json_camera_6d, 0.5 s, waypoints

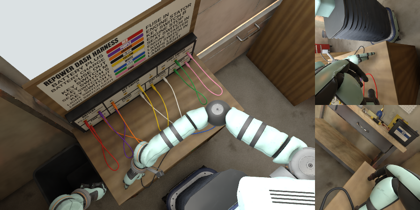R -93 310 1012, 10 42 90, -81 56 -17, 51, tips 12 -4 105, 13 83 105, 5 36 62. L -234 283 887, -38 -20 90, -91 -11 -40, 10, tips 14 -23 90, 14 -56 91, 5 -36 63. Base. Camera 1075, 0 -31 -95
{"right": {"position": [-0.093, 0.310, 1.012], "rotation": [0.581, 0.712, -0.394, -0.808, 0.563, -0.174], "gripper": 0.051, "thumb": [0.012, -0.004, 0.105], "index": [0.013, 0.083, 0.105], "middle": [0.005, 0.036, 0.062]}, "left": {"position": [-0.234, 0.283, 0.887], "rotation": [-0.181, 0.974, 0.139, -0.909, -0.111, -0.403], "gripper": 0.010, "thumb": [0.014, -0.023, 0.090], "index": [0.014, -0.056, 0.091], "middle": [0.005, -0.036, 0.063]}, "base": [0.000, 0.000, 0.000]}

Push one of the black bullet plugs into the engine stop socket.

{"right": {"position": [-0.089, 0.302, 1.001], "rotation": [0.581, 0.712, -0.394, -0.808, 0.562, -0.175], "gripper": 0.052, "thumb": [0.012, -0.005, 0.105], "index": [0.013, 0.083, 0.105], "middle": [0.005, 0.036, 0.062]}, "left": {"position": [-0.234, 0.283, 0.887], "rotation": [-0.181, 0.974, 0.139, -0.908, -0.111, -0.403], "gripper": 0.010, "thumb": [0.014, -0.023, 0.090], "index": [0.014, -0.056, 0.091], "middle": [0.005, -0.037, 0.063]}, "base": [0.000, 0.000, 0.000]}
